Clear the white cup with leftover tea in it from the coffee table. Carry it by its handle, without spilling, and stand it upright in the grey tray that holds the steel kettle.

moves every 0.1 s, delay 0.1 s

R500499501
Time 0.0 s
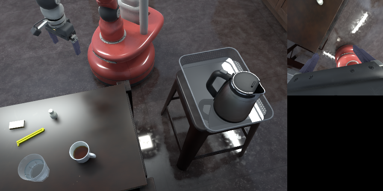C558 R423681422500600500415500553110e445631505

R501500498499500500500
R503501492498501501500
R508502481497503503500
R513503470495505504500
R518505460493506505500
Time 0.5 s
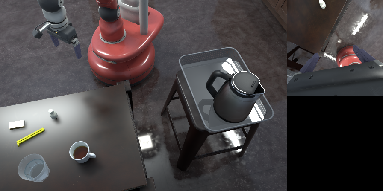C558 R425681416497600497417499556110e445631503

R520507455492506506500
R521508452491507506500
R522508452490507505500
R522508452490506505500
R522509453490506505500
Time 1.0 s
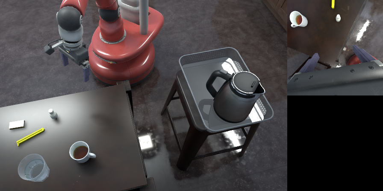C558 R436686390486598483424500565110e448637489

R522511453489507504500
R522511453489507504500
R521512453489506504500
R520514453488505503500
R519517454488505503500
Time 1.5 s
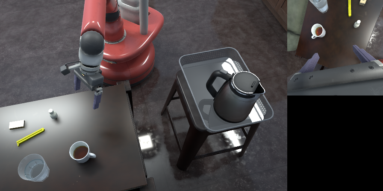C558 R447692364475591468433508573110e455647472

R518520455488506502500
R515523459489505502500
R510525465490504502500
R505522476491503501500
R501516487494502501500
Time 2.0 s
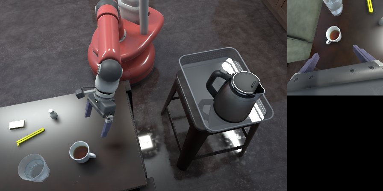C558 R455705342468583454439519577110e463663457

R499507496496501500500
R499503499
R499499501
hold
hold
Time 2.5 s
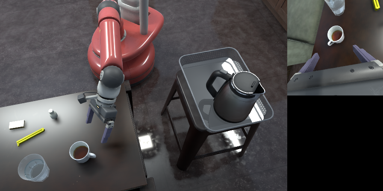C558 R455709340468581450440523577110e464664456

R499501500
R498505498
R495513494500501502500
R491521489499501503500
R488528485499501504500
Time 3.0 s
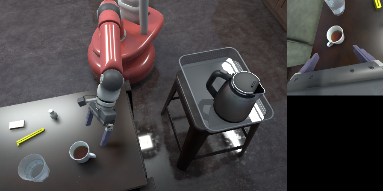C558 R454713338466580451440522577110e464666455

R484529483498502504500
R486527483498501503500
R488522486
R491516490500500501500
R493512493
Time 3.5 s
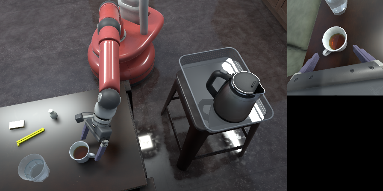C558 R447727329461577450440520578110e464679447

R495508495
R497504497499500500482
R498503499500500500500
R498500502501500500478
R500500505502500500500
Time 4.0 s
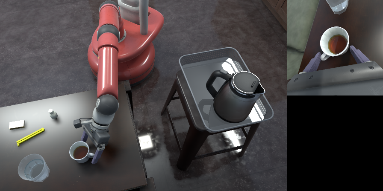C558 R445731327461577450441520578086e462685444

R503499508504499500487
R504499510506498501500
R503500510506497501487
R503500510505497501500
R502499510505498501486
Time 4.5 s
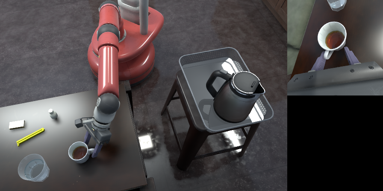C558 R446731331461581456438512577058e462685444

R501499510506498500500
R500500509506497500485
R499500509505497500500
R499499509505497500484
R498499508505497501500
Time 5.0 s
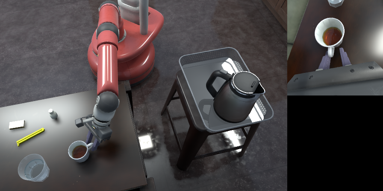C558 R447732335463585462434504575023e462683445

R497499507504496501484
R498499506502497500500
R498499504501498500500
hold
hold
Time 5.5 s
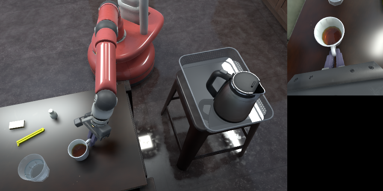C558 R446732338464586465430500571008e461681446

R500498501
R500495502
R500489503
R499482503
R500482503
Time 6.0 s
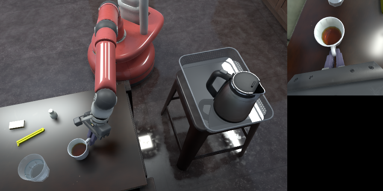C558 R446729338464587465430500571008e460680446

R500487502
R500492502
hold
R500497501
hold
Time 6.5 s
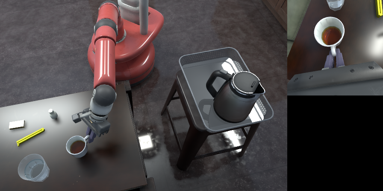C558 R446725339464587465430500571008e460679446

hold
R502497503
R505496506499499500500
R511493512499498500500
R516491518500498500500
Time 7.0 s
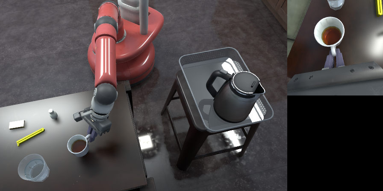C558 R448724340465586464429500571008e461677448

R524489525500497500500
R531487530500495500500
R535485535499493500500
R537487538500492500500
R539488539500492500500
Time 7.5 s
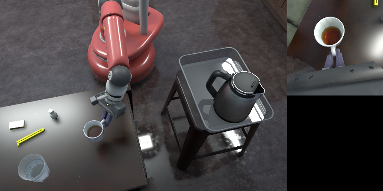C558 R463718355468586461423501564008e466658462

R540489538500492501500
R540490538500491500500
R539491539500490500500
R539491540500490500500
R539492540500490500500
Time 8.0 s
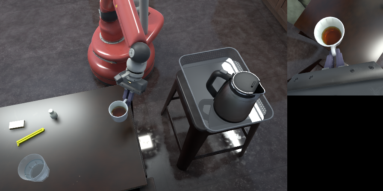C558 R484714375475586456413500550008e471644480

R538493540500489500500
R538494540500489500500
R539493540500489500500
R538493540500489500500
R538493541500489500500
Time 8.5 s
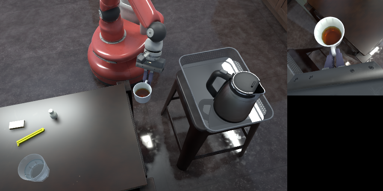C558 R506711396484587452405500531008e472636495

R538493541500488500500
R540493540500488500500
R540493539500489500500
R540493538500489500500
R541492537500489500500
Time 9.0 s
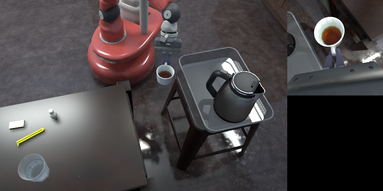C558 R527708417495587450401500511008e471632506

R544492535499490500500
R545493533499490500500
R547495530500490500500
R550496525500491500500
R552500519500491500500
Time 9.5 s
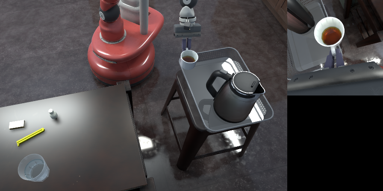C558 R551705435504587450400499492008e476632509

R553504514500492499500
R553509507499492499500
R552514500499493499500
R547518494500494499500
R539522491500496500500
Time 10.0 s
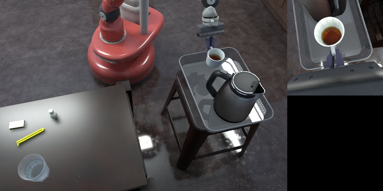C558 R580710439511587451403500478008e492641501

R529522491499498500500
R519521493
R510517494
R504514496
R501511498
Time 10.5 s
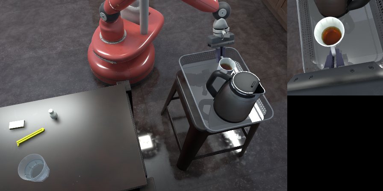C558 R592721435512587452403499475008e505651495

R500509500
R500505500
hold
R499499500
hold
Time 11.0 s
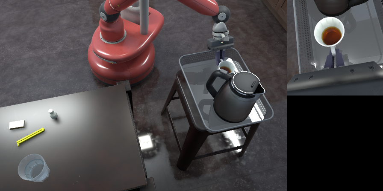C558 R592725435512587452403500475008e506653494

hold
hold
hold
R499498501
hold
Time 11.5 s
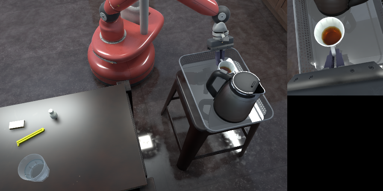C558 R592725435512587452403500475008e506653494

R499498500
hold
hold
hold
R499501501
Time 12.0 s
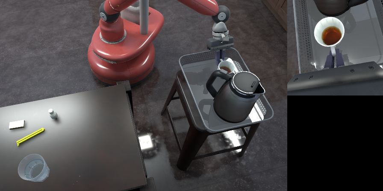C558 R592725435512587452403500475008e506652494

R499503501
R499503500499500499500
R500503500
R500503500
R499503500
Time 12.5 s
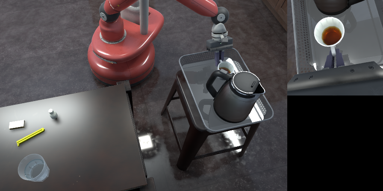C558 R592727435513586451403500475008e506652495

R499503500
R499503500
R499504500
R499499500500500500500
hold
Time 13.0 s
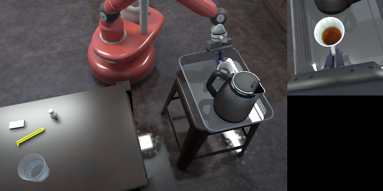C558 R592728435513586450403500475008e506652495

R499499500501500500500
hold
hold
hold
R500500500501500500522
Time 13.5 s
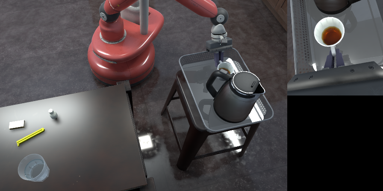C558 R592728435513586451403500475008e506652495

hold
hold
hold
R499498501
R499494502
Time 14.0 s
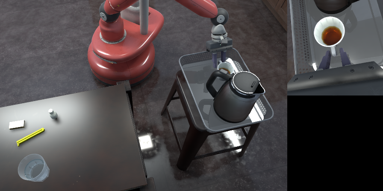C558 R592728435513587452403501475030e506653494

R498489504500500500507
R497479508
R496470512500500500533
R497461513
R497456511500500500524
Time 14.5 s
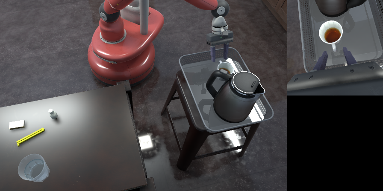C558 R591718439513586452403501475058e504649497

R497457508
R497464506
R498474503
R499484501
R499493500
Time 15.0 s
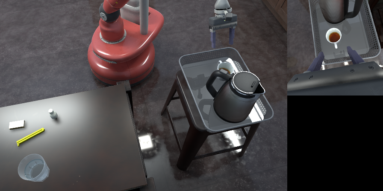C558 R590700442513586451403500475075e500646500

hold
hold
hold
hold
hold
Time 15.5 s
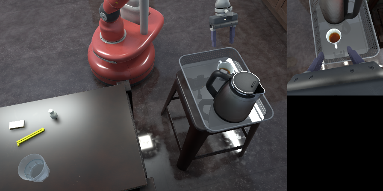C558 R590699442513586452403500475075e500646500

hold
hold
hold
hold
hold
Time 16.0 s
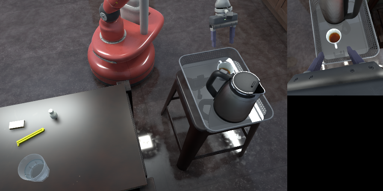C558 R590699442513586451403500475075e500646500

hold
hold
hold
hold
hold
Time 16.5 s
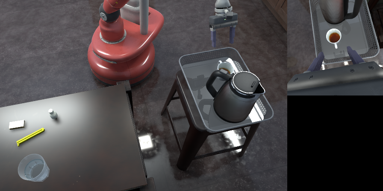C558 R590699442513586451403500475075e500646500

hold
hold
hold
hold
hold
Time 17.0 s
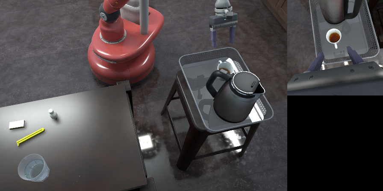C558 R590699442513586451403500475075e500646500

done
